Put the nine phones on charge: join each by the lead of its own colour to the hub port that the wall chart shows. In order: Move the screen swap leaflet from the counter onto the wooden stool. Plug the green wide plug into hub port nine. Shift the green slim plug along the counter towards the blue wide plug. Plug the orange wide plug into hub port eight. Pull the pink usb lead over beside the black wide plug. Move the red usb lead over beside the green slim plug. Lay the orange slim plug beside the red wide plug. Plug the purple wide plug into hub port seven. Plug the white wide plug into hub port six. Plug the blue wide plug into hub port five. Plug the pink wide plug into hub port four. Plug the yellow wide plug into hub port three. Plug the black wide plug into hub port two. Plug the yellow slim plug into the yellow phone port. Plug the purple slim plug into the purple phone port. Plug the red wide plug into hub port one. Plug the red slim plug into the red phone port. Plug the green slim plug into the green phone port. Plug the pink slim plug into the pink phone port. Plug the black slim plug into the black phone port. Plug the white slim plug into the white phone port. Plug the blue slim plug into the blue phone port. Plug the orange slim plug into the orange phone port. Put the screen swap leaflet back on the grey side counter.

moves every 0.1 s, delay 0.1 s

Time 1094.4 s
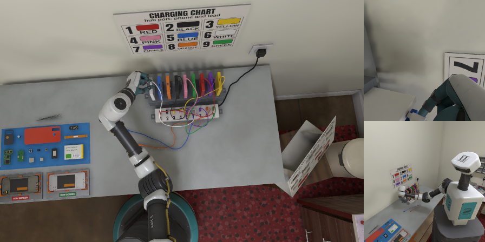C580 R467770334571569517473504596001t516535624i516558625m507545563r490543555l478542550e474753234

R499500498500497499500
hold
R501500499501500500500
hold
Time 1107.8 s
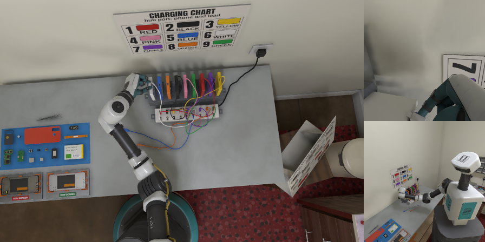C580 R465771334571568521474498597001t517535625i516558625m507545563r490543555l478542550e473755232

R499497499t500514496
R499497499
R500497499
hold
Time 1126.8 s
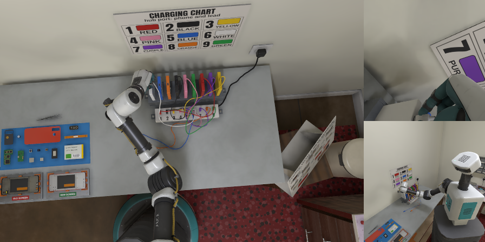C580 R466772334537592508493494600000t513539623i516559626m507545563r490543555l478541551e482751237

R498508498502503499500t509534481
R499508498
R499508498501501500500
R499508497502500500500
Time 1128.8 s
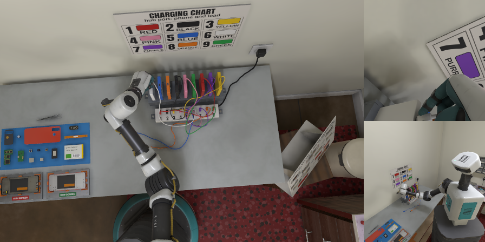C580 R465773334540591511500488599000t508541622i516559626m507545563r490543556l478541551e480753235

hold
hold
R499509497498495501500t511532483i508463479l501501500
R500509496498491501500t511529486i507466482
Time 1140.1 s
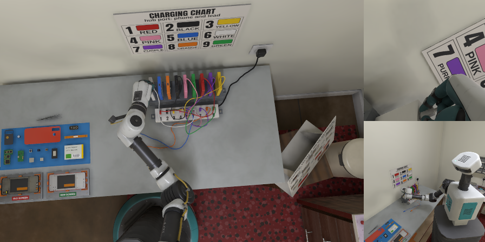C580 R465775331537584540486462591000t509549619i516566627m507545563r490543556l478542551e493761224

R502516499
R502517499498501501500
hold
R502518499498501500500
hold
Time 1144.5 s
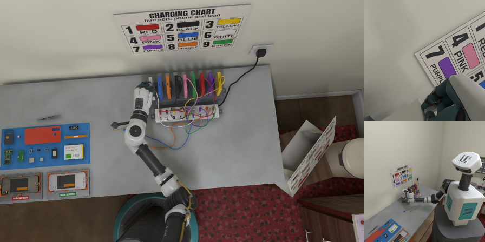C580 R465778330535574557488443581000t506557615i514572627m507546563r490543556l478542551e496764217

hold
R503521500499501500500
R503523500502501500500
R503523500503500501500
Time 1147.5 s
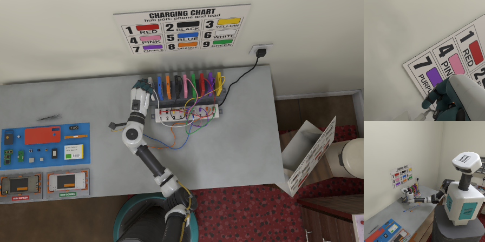C580 R463771331536566565487434574018t511526623i515574625m506544574r490540566l478539560e495764217

R492506499t510488499
R491494499t491514502
R491494497t488519502
R492495498t490515501
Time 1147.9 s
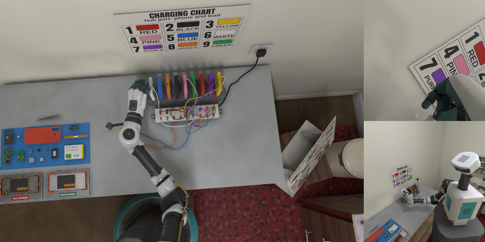C580 R460773330536568564488435575040t528504624i515574625m506544574r490540566l478539560e492765216

Rt493508500
hold
hold
hold
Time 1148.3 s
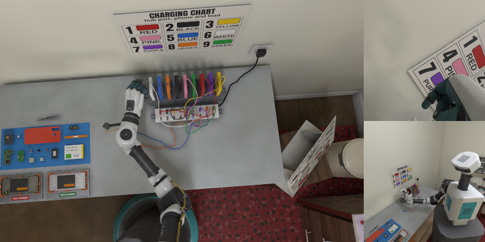C580 R458772330536568565489435575025t516519625i515574625m506544574r490540566l478539560e490765216

R499498500497501498500
R498495501494502495500
R497491502491503492500
R497489502489503489500
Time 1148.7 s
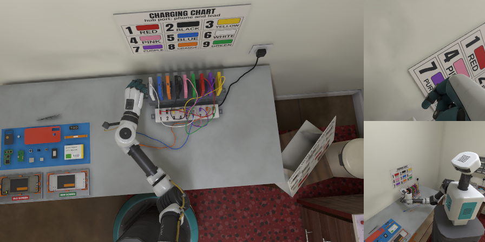C580 R458771330539569561488438578025t515519625i515574625m506544574r490540566l478539560e488765217

R496488503487504488500
R496488503485505487500
R496489503485505486500
R496491504485505485500
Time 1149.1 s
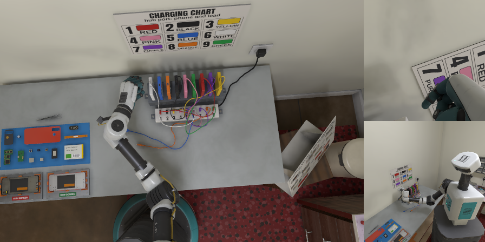C580 R457765331556571543484459590025t515519625i515574625m506544574r490540566l478539560e475760225

R497494504485505486500
R497495503486505487500
R497497502487504488500
R498498502489504489500
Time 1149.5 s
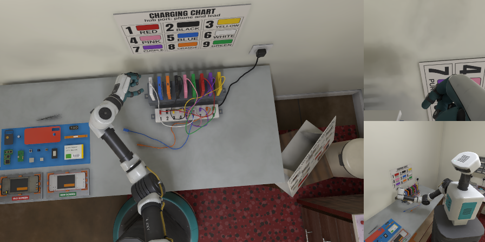C580 R457763332570567525484480597025t515519625i515574625m506544574r490540566l478539560e466755231

R498499502491503491500
R498500501492502493500
R499500500495502495500
R499500500497501497500
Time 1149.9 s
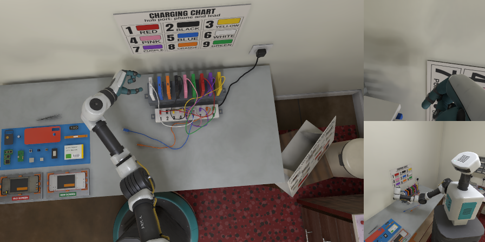C580 R456762333579559512487497599025t515519625i515574625m506544574r490540566l478539560e458748235

hold
hold
hold
Ri500501501
Rt500493501i500509502
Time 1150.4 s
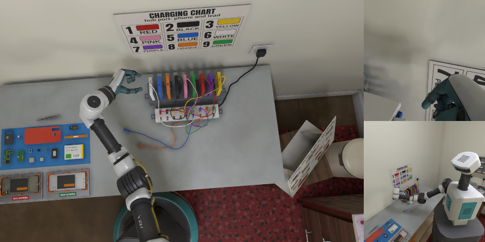C580 R456762333581558510488500599025t515519625i515574625m506544574r490540566l478539560e457746236

Rt500482501i500520501
Rt500473499i500524498
Rt500476497i500521496
hold
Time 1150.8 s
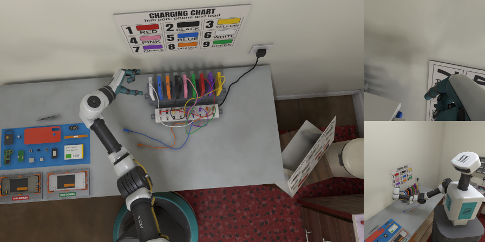C580 R456762333581558510488500599058t515498625i515597626m506544574r490540566l478539560e457746236

hold
hold
hold
R500500499500501499500t500515501i500485501
Rt500517499i500481496
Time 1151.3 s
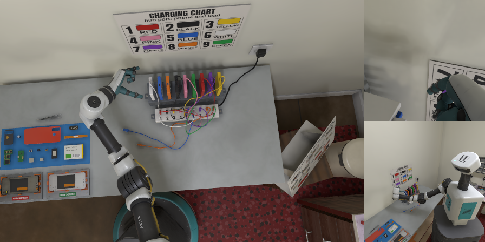C580 R456762333581558510488500599071t515488623i515605623m506544574r490540566l478539560e457746236

Rt500515496i500483493
Rt500511489i501486483
Rt501511485i502489488
Rt501511487i501490492
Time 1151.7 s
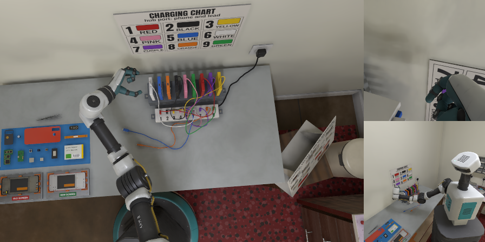C580 R456762333582557509489500599040t515508619i515582616m506544574r490540566l478539560e456746236

R502502499t501513492i501490498
R504503499t501510497i501489499
R505503499t501511499i501495500
R504503500t501507500i501496500
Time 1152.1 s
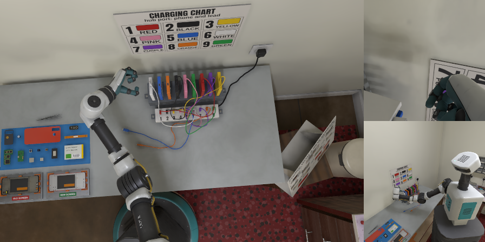C580 R457762333582557509489500599019t517522606i517568608m506544574r490540566l478539560e457746236

R504503500t499498500i500498499
R504503499t500503498i502489496m500500498r500500498l501500498
R504503499t500501500i500499500m500500501r499500500l501500500
R504503499m500500501
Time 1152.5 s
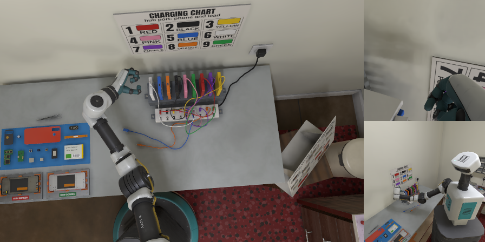C580 R459764334582557509489500599009t517528606i519560606m506544573r490540565l479539559e459747236

R505503499t501502500i500500501m500500501
R505503500t500501500i499502501
R504503500
R504503499
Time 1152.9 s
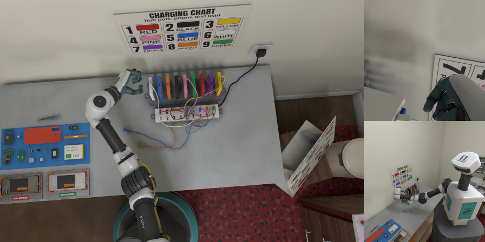C580 R461765334582557509489500599008t518531606i518563607m506544574r490540566l479539559e460748236

R504503499
R505503500
R505503500
R504503499
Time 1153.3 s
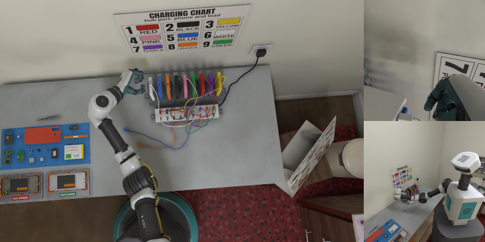C580 R463766334582557509489500599008t517530606i518564608m506544574r490540566l479539559e461748236

R504503499
R504503499
R504503499
R504502499
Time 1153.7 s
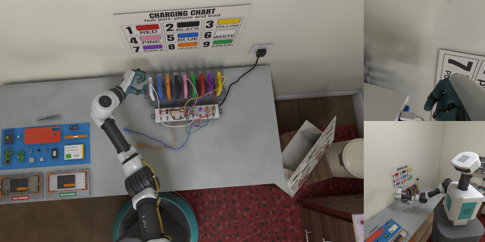C580 R465767334582557509489500599008t517530606i518564608m506544574r490540566l479539559e463749236

hold
R501501499
hold
hold
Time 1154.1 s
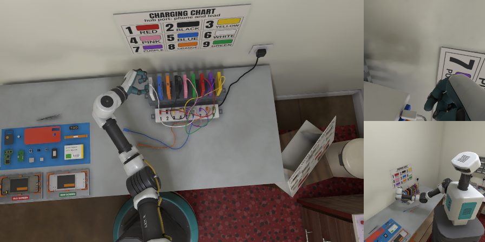C580 R466768335582557509489500599008t517530606i518564608m506544574r490540566l479539559e464749236

hold
R503501500
R505502501
R505502501
R504502500
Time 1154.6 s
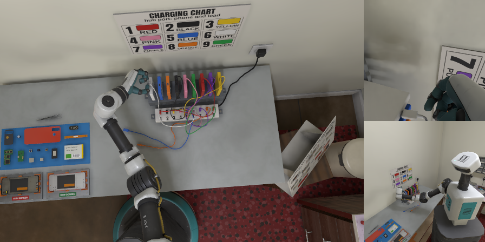C580 R467768335582557509489500599008t517530606i518564608m506544574r490540566l479539559e465749236

hold
hold
hold
Rt500505500i501495500
hold
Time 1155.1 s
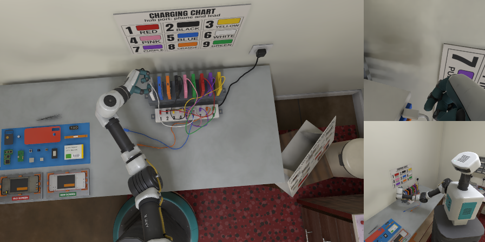C580 R468769335582557509489500599008t517530606i518564608m506544574r490540566l479539559e466749236

Ri500495500
Ri500495500
Ri500495500
Rt500496501i501495500
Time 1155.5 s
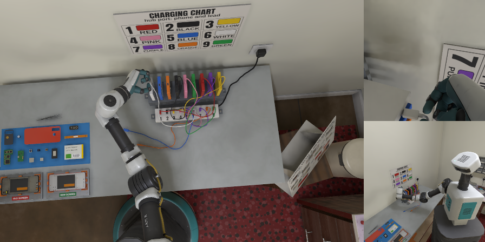C580 R468769335582557509489500599001t517535606i518559608m506543574r490540566l479539559e466749236

Rt500496500i501495499
Ri501495499
Ri500495499
Ri500496499
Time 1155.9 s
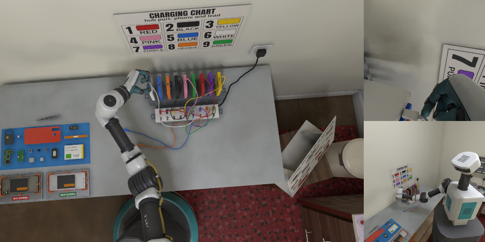C580 R468769335582557509489500599001t517532606i519552608m506543574r490540566l479539559e466749236

Ri500498499
Rt501509496i502493495m500500499r500500499l500500499
Rt502518491i503486489m500500497r500500497l500500497
Rt503523486i505481484m500500497
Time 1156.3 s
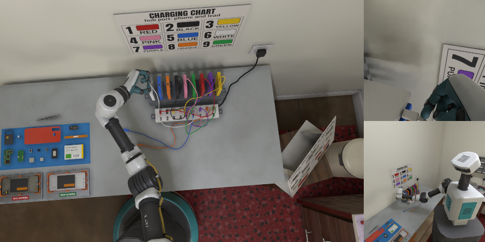C580 R468769335582557509489500599000t517533606i519550607m506543574r490540566l479539559e466749236

Rt503522487i505481485m500500497r500500497
Rt503522487m500500497r500500497l501501498
Ri505481485m500500497l501501498
Rt503522485i505481483m500500497r500500497l501501498
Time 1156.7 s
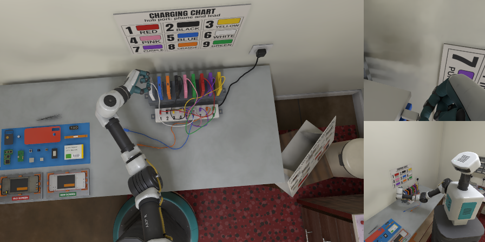C580 R468769335582557509489500599000t518537605i520548606m506543570r490540562l479540556e466749236

Rt503523485m500500497r500501497l500500498
R500501499m500500497l500500498
R500502498m500500497r500501497l500500498
R500504498500500501500l500501498
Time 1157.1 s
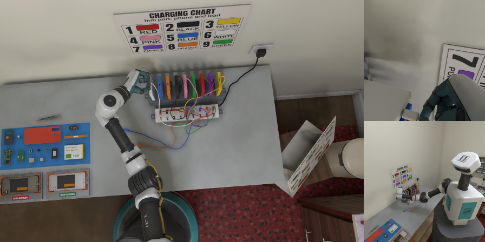C580 R468769335582557509489500599000t518538606i520548607m507544566r490541558l478540553e466749236

R500505497m500501498r500501498
R501507497l500501499
R501509497499500500500m500501499r500502499
R501511497
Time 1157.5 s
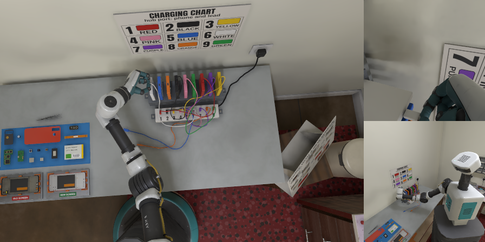C580 R468769335581558509489500599000t518538606i520548607m507545563r490542556l478542551e466750236

R501512497
R502514497
R502514497498500500500
R501514497
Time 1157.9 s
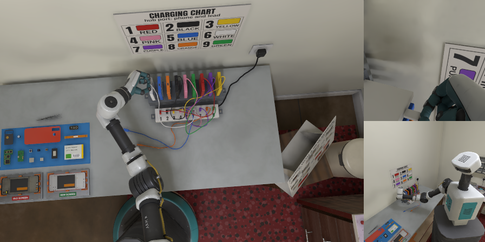C580 R469770335581558510489499599000t518539605i520548606m507545563r490543556l478542551e466750236

hold
hold
R499507498
R498500499
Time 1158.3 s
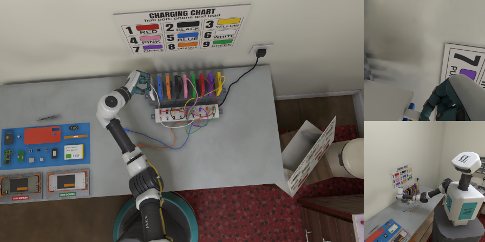C580 R469770335581558509489500599000t518539605i520548606m507545563r490543556l478542551e466750236

R497498500
R497496499i505481483
R494493498t502517490i503487489m500500502r500499502l501499501
R491489497t501507497i501499497m500500504r500499503l501497503
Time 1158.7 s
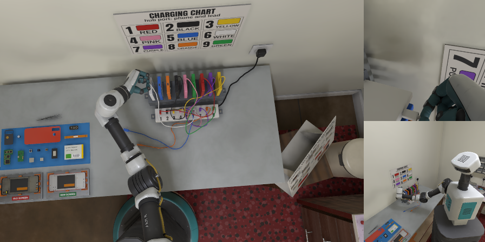C580 R468769335581558508489502599000t518539606i520548607m507545563r490543556l478542551e465749236

R486485497t500497500i499511500m500497508r500498508l501498507
R483482497t500498500i499509500m500499509r500499505
R480482497t499492499i497513501l500500504
R481485496t499495499i499506501r500500502l500500502
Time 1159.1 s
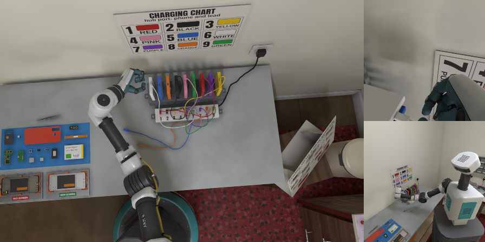C580 R462763335581558509489501599000t518536607i519557607m507543572r490541563l479539558e462748237

R487491497t500494500i499505500
R492494498r500500502
R495497498r500500502
hold
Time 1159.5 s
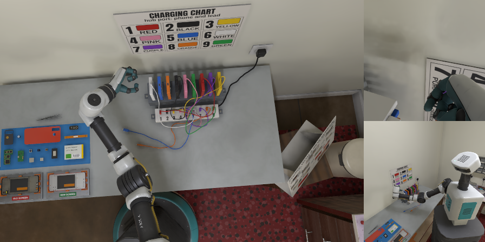C580 R457759334581558509489501599009t518530606i518564607m507544574r490541565l479539559e457745237

hold
hold
R500506493501501506500
R500513485502502512500
R498521476503502519500
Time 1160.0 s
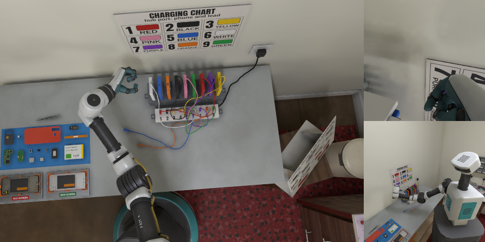C580 R457760333579560508489500599009t518530606i518564607m507544574r490541566l479539559e457746237

R494526468504502526500
R488530461505503531500
R484532457505504534500
R486534457503504535500
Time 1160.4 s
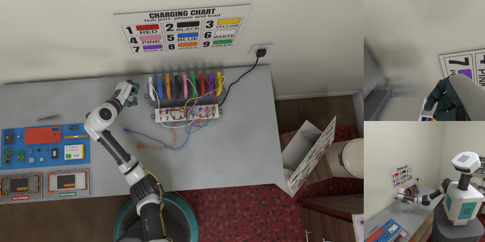C580 R453771321554583511494491599009t518530606i518564607m507544574r490541566l479539559e468758227

R491534459502505535500
R495534461501506535500
R498532463500506534500
R500532465499507535500
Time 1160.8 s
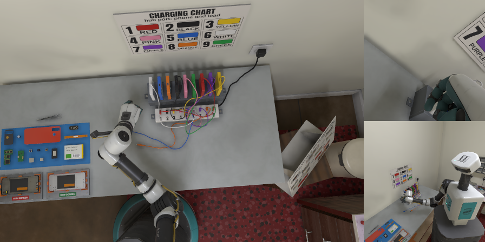C580 R447786304508599513507486599009t518530606i518564607m507544574r490541566l479539559e486768211

R500532470498507534500
R496532480498506528500
R492531490498505521500
R489527497499503511500
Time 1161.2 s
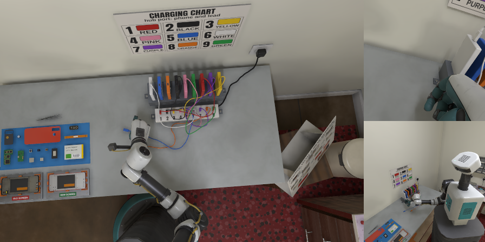C580 R444799292464592513521494598009t518530606i518564607m507544574r490541566l479539559e506769198

R490521500499501504500
R493512501
hold
hold
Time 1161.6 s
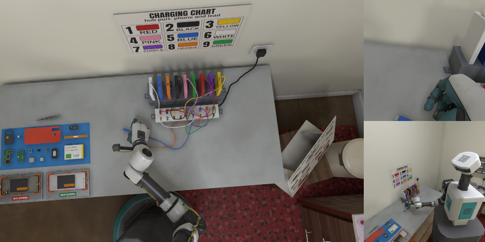C580 R440808291454588513524498597009t518530606i518564607m507544574r490541566l479539559e504771195

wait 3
R500501500
hold
hold
R499501500
hold
R498502500
R494510501501500500500
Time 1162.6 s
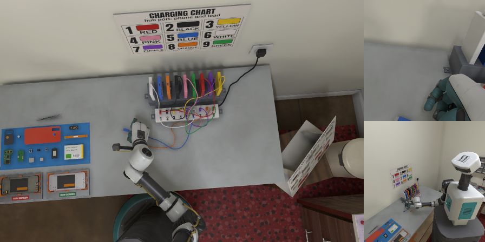C580 R440808292455588513524498597009t518530606i518564607m507544574r490541566l479539559e504770195

R489518503
R487521503501499501500
R488519503
R491516502
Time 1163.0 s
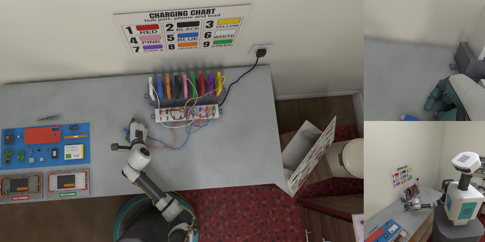C580 R437814293454588514523497597009t518530606i518564607m507544574r490541566l479539559e498772195

R492512502
R494510501
R496507500
hold
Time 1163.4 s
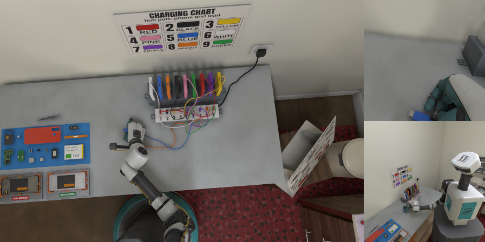C580 R434819294454587514523497597009t518530606i518564607m507544574r490541566l479539559e493773195

R499505500t499500501
Rt499504501i500495500
hold
hold
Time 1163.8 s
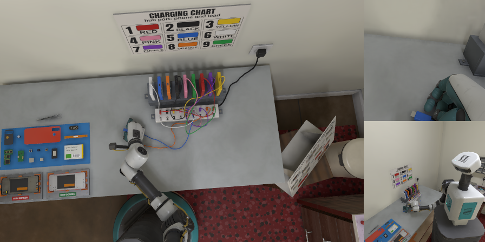C580 R433819294453587514523497597006t518532605i518562608m507544574r490541566l479539559e493773195

Ri500495500
Rt499502501
Rt499499501i500499500
Rt500502499i501497498m500500499r500500499l500500499
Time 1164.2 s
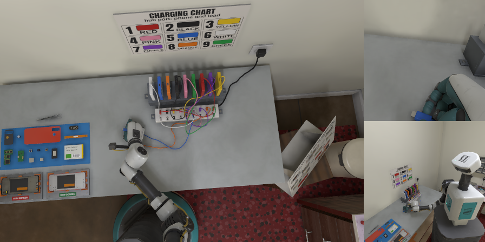C580 R433819294453587514523496597002t518534606i518558608m507544574r490541566l479539559e493773195

Rt500507496i501493495m500500497r500500497l500500497
Rt500511495i502490494l501500497
Rm500500497r500500497
Rt500511495i502488494m500500497r500500497l501501498
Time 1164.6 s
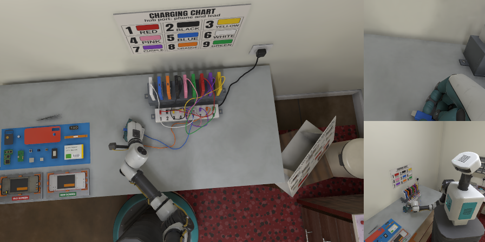C580 R433819294453587514523496597002t519534605i518558607m507544571r490541563l479539557e493773195

Rm500500497l501501498
Rm500500497r500500497l500500498
Rm500500497r500500497l500500498
hold
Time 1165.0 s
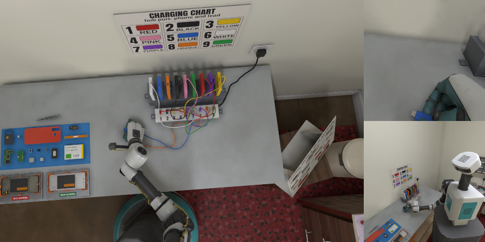C580 R433819294453587514523496597002t519534605i518558608m507544567r490541560l479540554e493773195

R500503499m500500497r500501497l500501498
R500498499499500498500
R501490499499500496500
R502480498499500495500t500510495i502490494m500501498r499501499l500501499
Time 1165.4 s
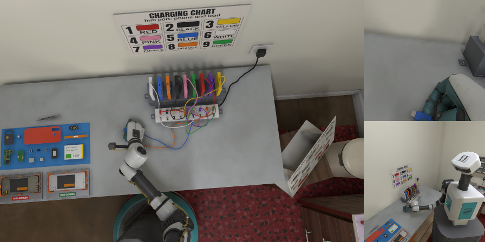C580 R433818294455588513523497597001t518534606i518558608m507544564r491541557l479541552e493773195

R505473498499500493500t500506497i501494496
R508467497498500492500t500504498i501495497r499501499
R510461497498500490500r500501499
R518461495497500487500t500505498i501494497
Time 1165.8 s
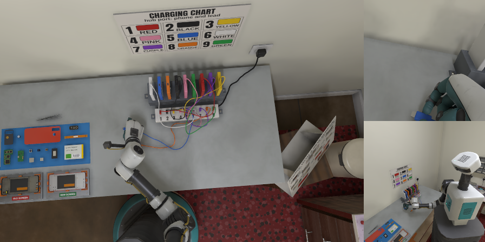C580 R436806293464593511522497597002t518534606i518558608m507545562r490542556l478542551e494772197

R526468494497500485500t500506497i501493496
R528491494497500487500t501508496i502492495
R525517494498500490500t501509496i502491495
R516534495498500494500t501508496i502492495
